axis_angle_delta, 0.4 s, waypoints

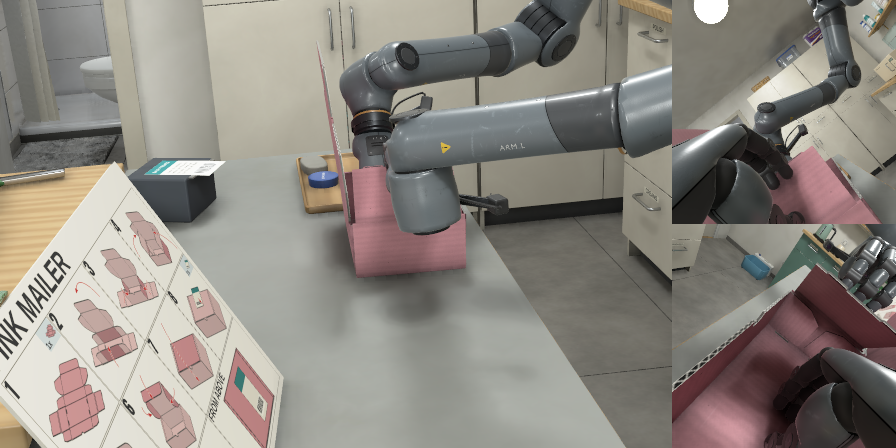R 472 -40 800, 1 0 -100, -4 100 0, 23, tips 17 28 124, 25 68 125, 6 66 125, -14 66 121. L 443 98 896, 2 -72 -70, -2 70 -72, 35, tips 18 -24 122, 26 -76 125, 6 -76 124, -15 -76 121. Base. Camera 555 1355 1321, 0 -94 -35, -100 3 -7

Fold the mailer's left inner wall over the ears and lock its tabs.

right position: 0.1 -0.1 -1.4; rotation: 0.82 0.57 0.06 1.0; gripper: 2.0; thumb: -0.2 0.2 -0.1; index: 0.0 -0.1 0.0; middle: 0.0 0.1 0.0; ring: 0.0 0.0 0.0
left position: 0.2 0.1 -3.0; rotation: 0.98 0.22 0.03 1.8; gripper: 4.3; thumb: -0.1 0.7 0.2; index: 0.0 0.0 0.0; middle: 0.0 0.0 0.0; ring: 0.0 0.0 0.0
base: 0.0 0.0 0.0
